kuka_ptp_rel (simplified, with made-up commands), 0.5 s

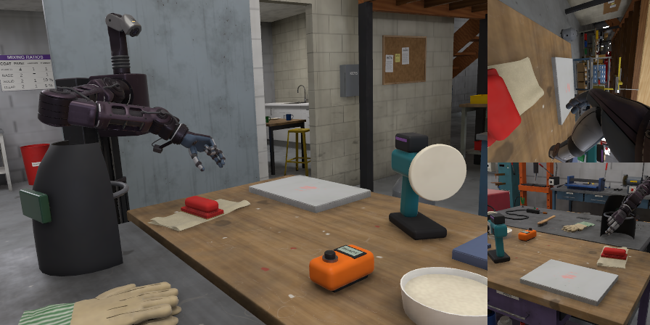R joints 37 86 -54 130 38 -35 -6, 451 -283 148, 56 -34 -75, 51 86 0, 64, tips 13 1 104, 20 78 106, 5 77 105, -8 34 55, -18 33 50. Torso joints 763. Camera 785 -1381 363, -21 96 -18, 98 20 -6

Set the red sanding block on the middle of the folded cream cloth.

END
